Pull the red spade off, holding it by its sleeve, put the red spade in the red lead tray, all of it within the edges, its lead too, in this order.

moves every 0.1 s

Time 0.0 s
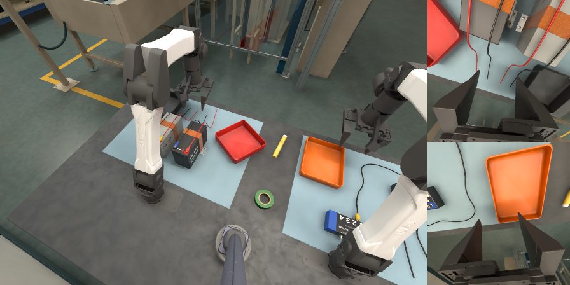C554 R617633339498600499406499535075 L479635389501600499406501533075

hold
L500493497502501499500
L500482492504502498460
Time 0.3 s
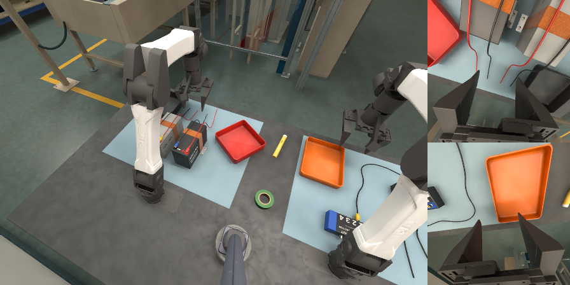C554 R617633339498600499406499535075 L479635389501600499406501533075

L499471481507503497460
L497460467510504496468
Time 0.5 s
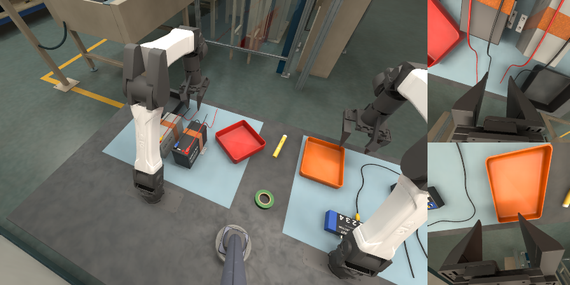C554 R617633339498600499406499535075 L479634388501600500406501534035

L496456452513505495500
L497462442514505495500
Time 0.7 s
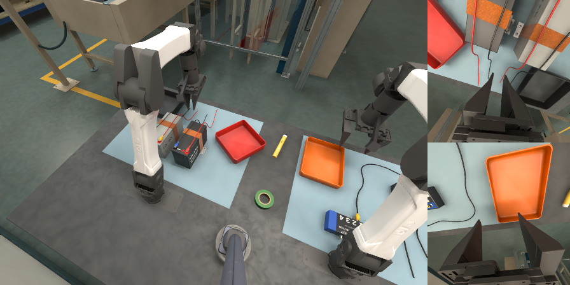C554 R617633339498600499406499535075 L478628383503600504406501535021

L497474435513506495500
L497487434512505496500
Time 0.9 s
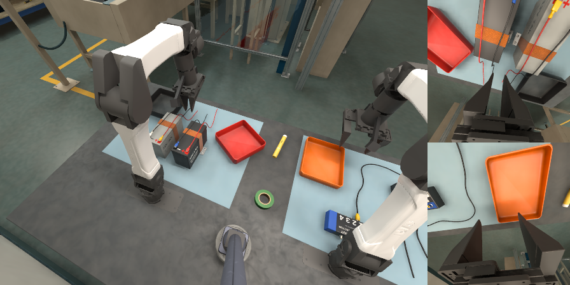C554 R617633339498600499406499535075 L478622373506599511408501539021

L497497436511503496500
L497501438511502496500
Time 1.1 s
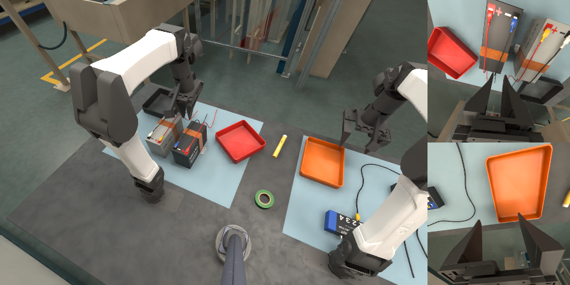C554 R617633339498600499406499535075 L477621363508599514409501542021

L497504443510501497500
L498506450
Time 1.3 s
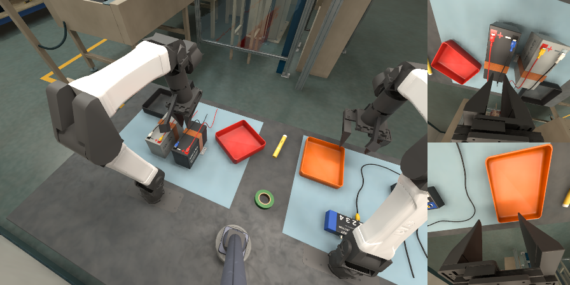C554 R617633339498600499406499535075 L476621353510598519410501544021

L498508459
L499510469503496500500
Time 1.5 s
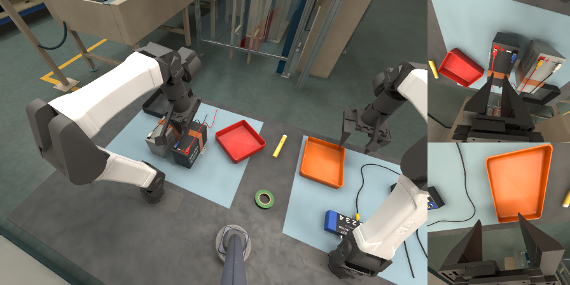C554 R617633339498600499406499534075 L476621346512597522411501546021

L499509479
hold
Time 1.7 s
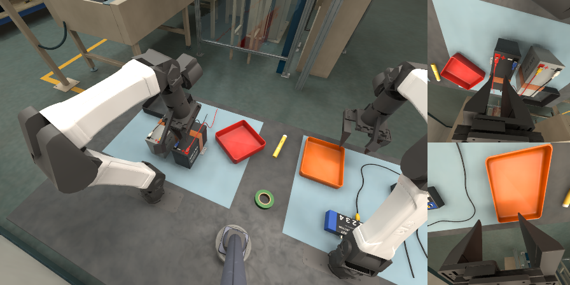C554 R617633339498600499406499535075 L476623342512597522411501545021

L498504494
hold
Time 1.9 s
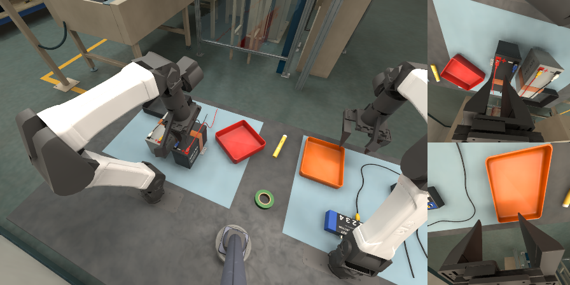C554 R617633339498600499406499535075 L477623341512597523410501544021

hold
L500508499
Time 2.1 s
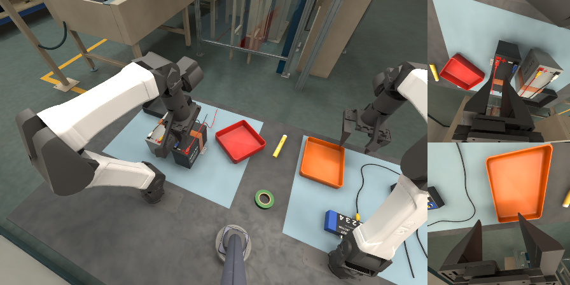C554 R617633339498600499406499535075 L477623341512597523410501543021

L504516502501499502500
L507523504501500503500
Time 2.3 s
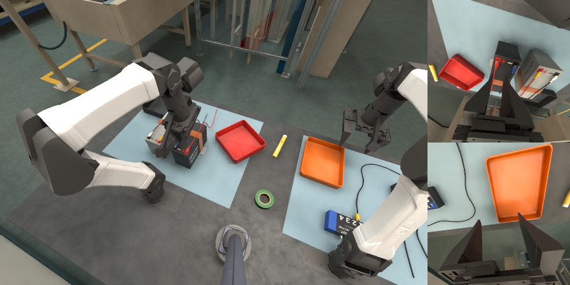C554 R617633339498600499406499535075 L476624341511597522410500543021

L509528506502500503500
L509528508503500503500
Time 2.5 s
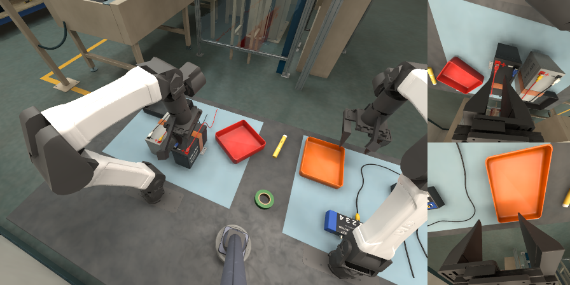C554 R617633339498600499406499535075 L477627340510597522410499544021

L507526508503499502500
L505520507
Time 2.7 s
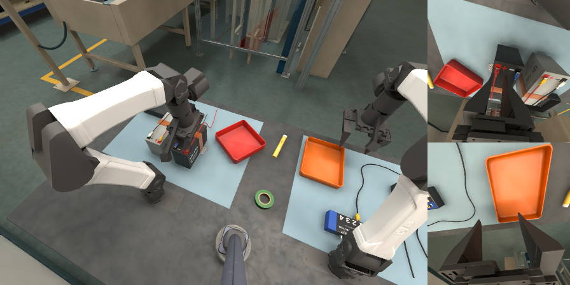C554 R617633339498600499406499535075 L478631341508597522410497544021

hold
hold
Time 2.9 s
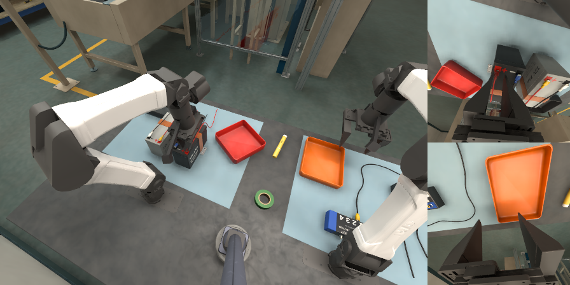C554 R617633339498600499406499535075 L478633341508597523410497544021

hold
hold
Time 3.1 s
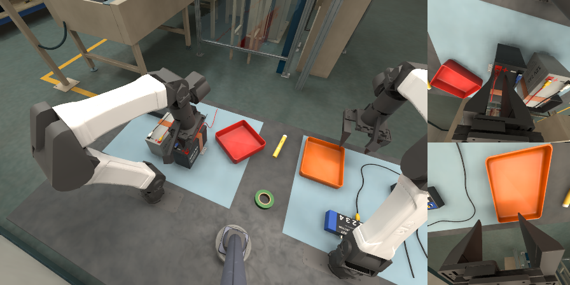C554 R617633339498600499406499535075 L478633342508597524410497544021

L503507501
L504509499
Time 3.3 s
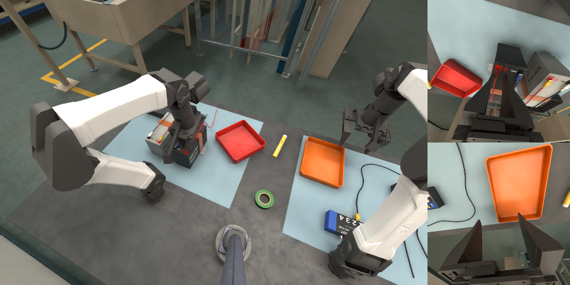C554 R617633339498600499406499535075 L478633342508597524410497544021

L504510499500499501495
hold
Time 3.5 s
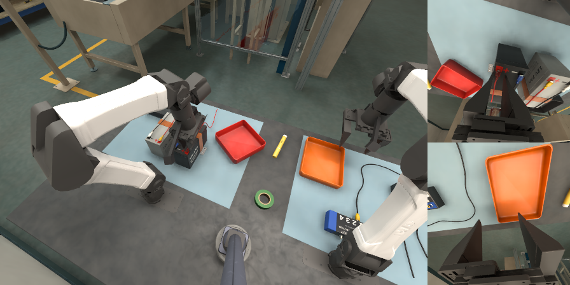C554 R617633339498600499406499535075 L479634342508597524410497544017

hold
hold
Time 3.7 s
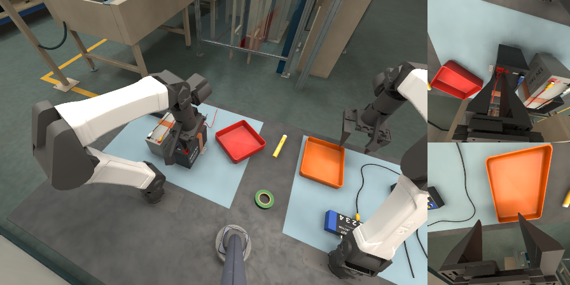C554 R617633339498600499406499535075 L479634342508597524410497544016

hold
L501505500501499501484
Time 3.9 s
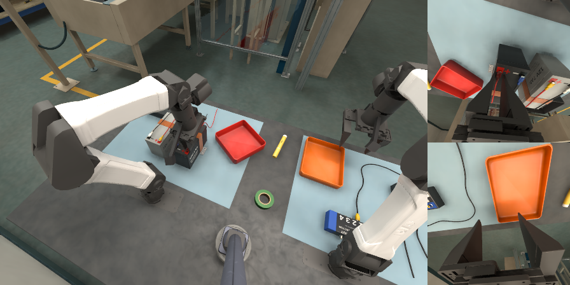C554 R617633339498600499406499535075 L479634342508597524410497544016

hold
hold
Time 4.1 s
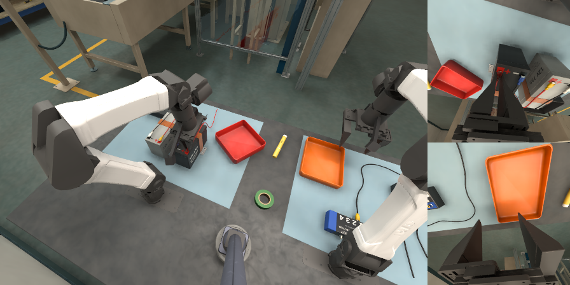C554 R617633339498600499406499535075 L479634342508597524410497544009

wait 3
L507501510504497496500
L514496520508494492500
L522491529513492488500
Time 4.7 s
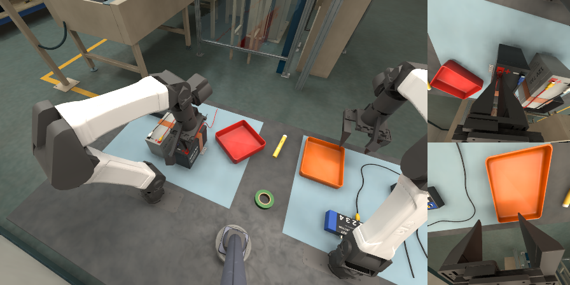C554 R617633339498600499406499535075 L479634342508597525410496543009

L530485538517490483500
L538480547521488479500
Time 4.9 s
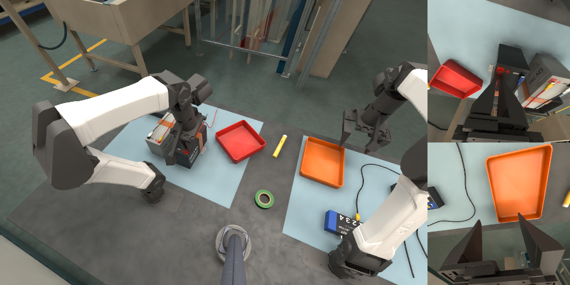C554 R617633339498600499406499535075 L479634342507596525409496541009

L546474557525486474500
L554468566529486470500
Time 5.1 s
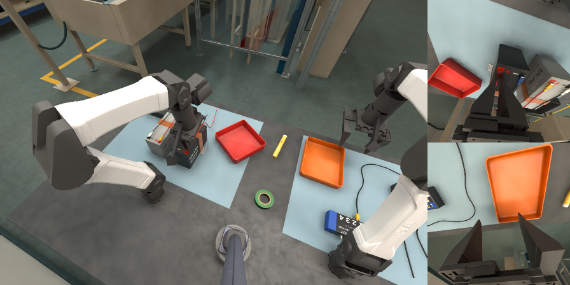C554 R617633339498600499406499535075 L479634343507596526408496539009

L560463574533484467500
L562462576533480464500
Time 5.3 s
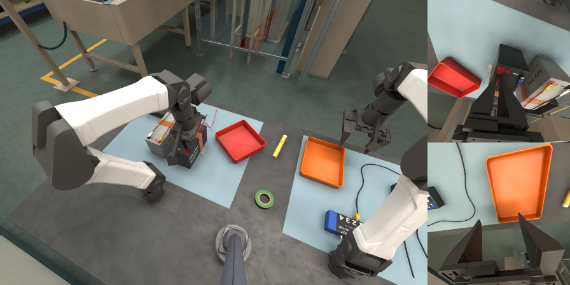C554 R617633339498600499406499535075 L479634343507596526407497536009

L562462575532479463500
L562462575535492469500
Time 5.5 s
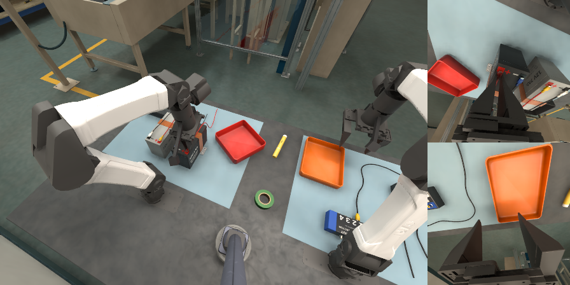C554 R617633339498600499406499535075 L479634343506596526405498532009

L562462574538510477500
L562462574542531487500
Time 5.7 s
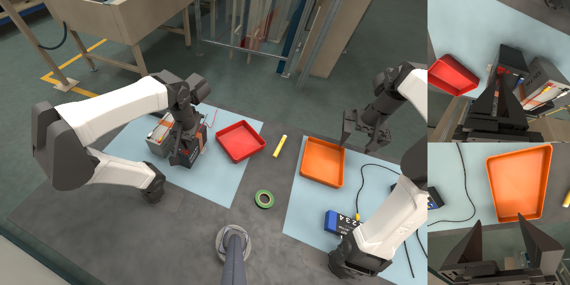C554 R617633339498600499406499535075 L479634343507596527406497535009

L562462574544543493500
L560462575541523484500
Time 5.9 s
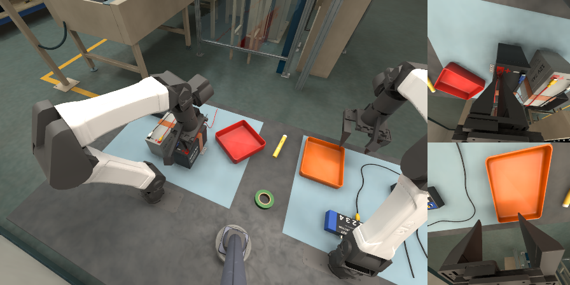C554 R617633339498600499406499534075 L480634343508596528416492553009

L559463575534492471500
L558463574527463458500
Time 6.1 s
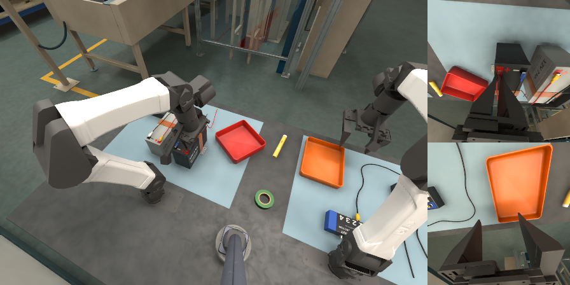C554 R617633339498600499406499535075 L479634344508596528417491555009

L559463574523449451500
L559463573527467459500
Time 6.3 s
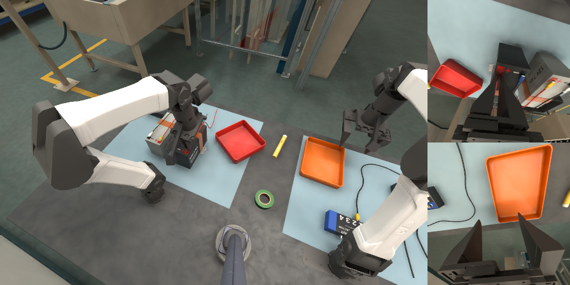C554 R617633339498600499406499535075 L479634344507596527407497537009

L560463573535498473500
L561462572541528487500
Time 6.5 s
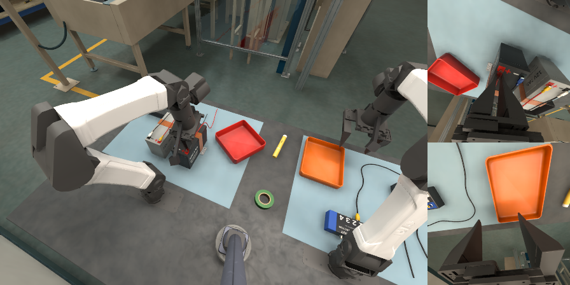C554 R617633339498600499406499535075 L479634344507596527406498534009

L561462573544543494500
L559462573540524485500
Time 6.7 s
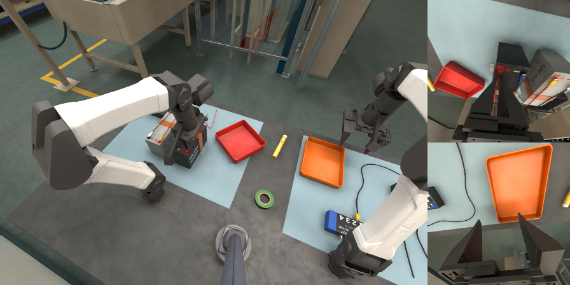C554 R617633339498600499406499534075 L480634344509596528415492553009

L558463573533493472500
L557463573526464459500
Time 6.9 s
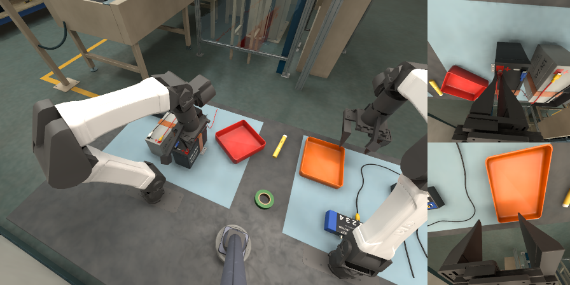C554 R617633339498600499406499535075 L480634344509596528417491555009

L558463572523449452500
L558463572527467460500
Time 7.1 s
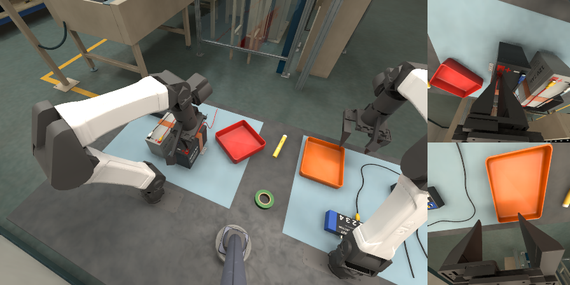C554 R617633339498600499406499535075 L479634344507596528407497537009

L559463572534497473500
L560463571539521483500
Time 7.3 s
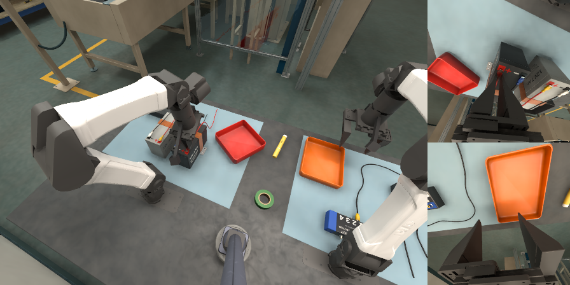C554 R617633339498600499406499535075 L479634344507596528406497533009

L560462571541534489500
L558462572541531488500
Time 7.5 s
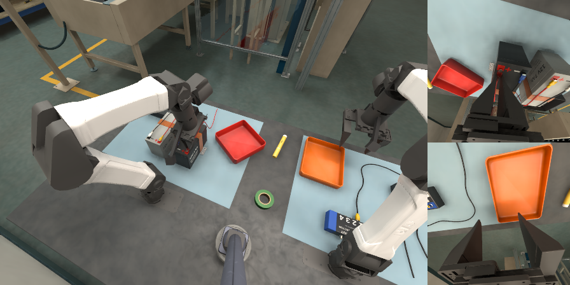C554 R617633339498600499406499535075 L480634344509595529413494549009

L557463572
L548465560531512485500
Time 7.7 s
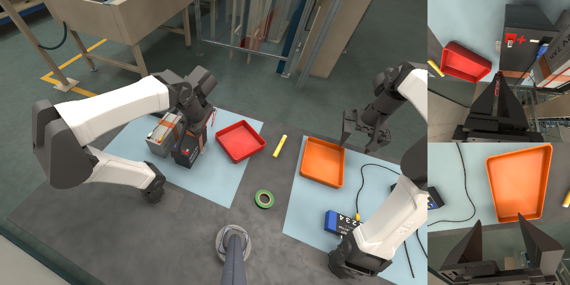C554 R617633339498600499406499535075 L489629356523586546417492555009

hold
hold
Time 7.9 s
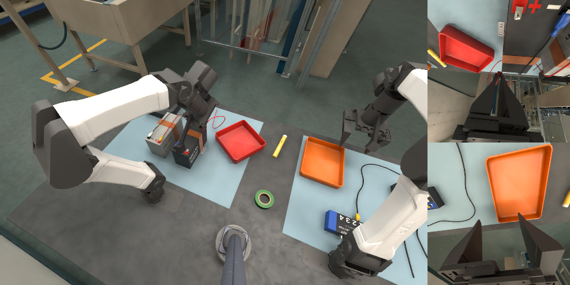C554 R617633339498600499406499535075 L492626360526582552418491557009

hold
hold
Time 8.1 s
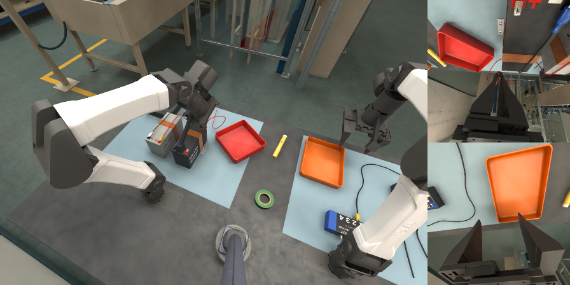C554 R617633339498600499406499535075 L492626360527581552419490557009

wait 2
L507477506505503497500
L508459506506505495500
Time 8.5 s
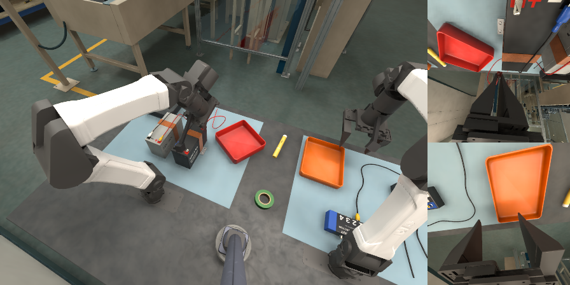C554 R617633339498600499406499535075 L492626361527581552419490557009

L508437507506506493500
L506421504506508492500
